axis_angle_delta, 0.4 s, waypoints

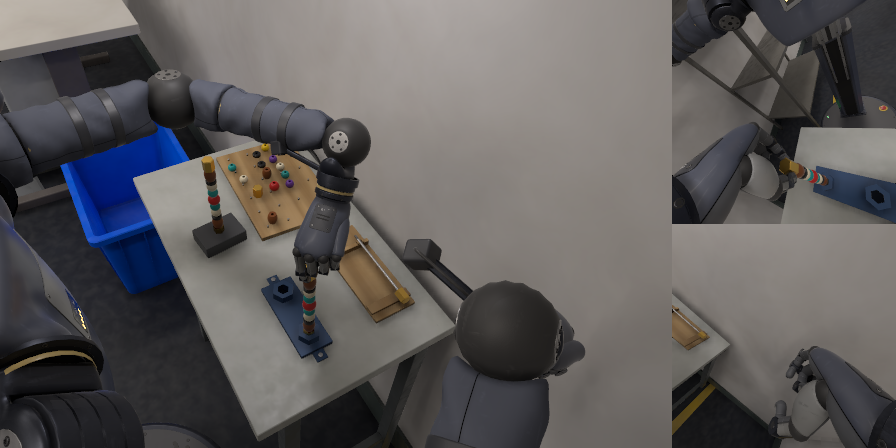R 478 -391 385, 0 0 -100, 100 0 0, 21, tips 16 22 106, 17 73 107, 6 44 74, -10 40 66, -22 39 59. L 459 -66 224, 2 1 -100, 84 54 2, 7, tips 16 -32 125, 16 -62 125, 7 -45 63, -10 -42 56, -22 -42 51. Base. Camera 143 -465 895, 45 50 -74, 78 -62 6

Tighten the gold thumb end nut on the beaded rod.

right position: 0.0 0.0 0.0; gripper: 2.1; thumb: 0.0 0.1 0.0; index: 0.1 0.0 0.0; middle: 0.0 0.0 -0.1; ring: 0.0 0.0 -0.1; little: 0.1 -0.1 0.0
left position: 0.0 0.0 0.0; rotation: 0.02 0.01 -1.00 40.7; gripper: 0.0; thumb: 0.0 -1.2 -0.4; index: 0.2 1.2 -0.4; middle: 0.0 0.0 0.0; ring: 0.0 0.0 0.0; little: 0.1 0.1 0.1
